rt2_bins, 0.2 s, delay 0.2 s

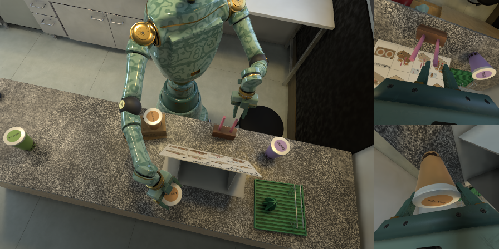R 671 -427 1017, 46 28 -84, -52 85 0, 93. L 512 10 1075, 28 -22 -93, 62 78 0, 30. Base. Camera 816 -502 2052, -35 26 -90, 50 87 5

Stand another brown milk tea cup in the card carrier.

0 128 128 155 128 128 128 65 128 128 128 128 128 128 184 128 128 128
